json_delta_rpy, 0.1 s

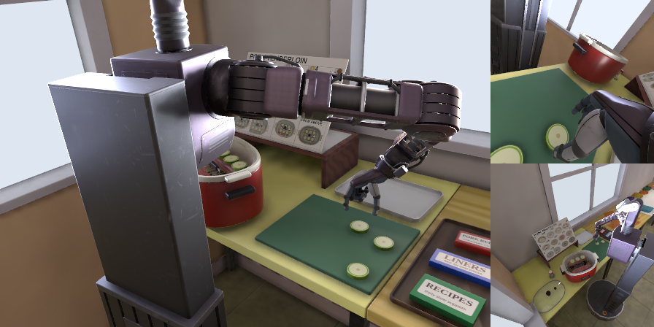R 343 -292 71, -21 -2 -98, -8 100 0, 39, tips 12 4 105, 12 75 105, 5 37 62, -8 34 56, -18 33 50. Base. Camera -515 -519 628, 75 50 -43, 52 -85 -8

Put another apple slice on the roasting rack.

{"arm": {"position": {"x": 0.1, "y": -0.3, "z": -9.5}}}
